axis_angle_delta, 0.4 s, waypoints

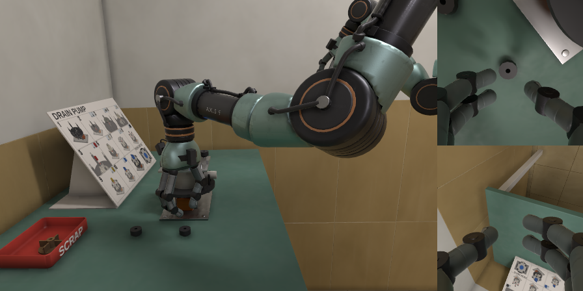R 506 -232 312, 54 0 -84, -68 58 -44, 24, tips 0 -21 145, 12 20 146, -12 20 146. L 476 391 70, 1 0 -100, 0 -100 0, 27, tips 0 23 146, 12 -22 147, -12 -21 146. Base. Camera -8 730 349, 71 -66 -24, -68 -73 -3

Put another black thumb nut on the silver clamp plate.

right position: 0.0 0.0 0.0; thumb: 0.0 -0.1 0.0; index: 0.0 0.0 0.0; middle: 0.0 0.0 0.0
left position: 0.0 0.2 -5.4; rotation: 0.12 0.99 0.00 0.6; gripper: 2.7; thumb: 0.0 0.0 0.0; index: 0.0 0.1 0.0; middle: 0.0 0.0 0.0
base: 0.0 0.0 0.0
